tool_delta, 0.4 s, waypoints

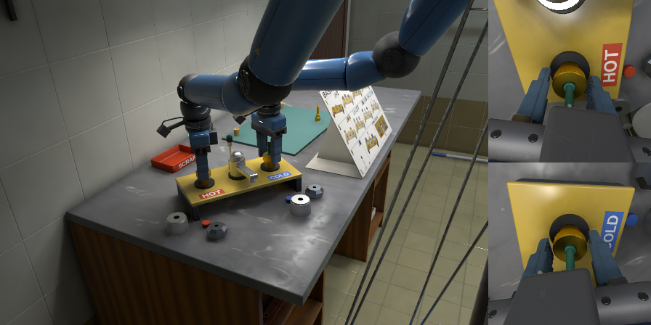R 45 503 1035, 0 100 0, 60 0 -80, 47. L -136 503 956, 0 100 0, 15 0 -99, 47. Base. Camera 601, -2 45 89, 100 5 0

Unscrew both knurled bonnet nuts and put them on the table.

R501500499500500499500 L500500500500500500500 B500500500
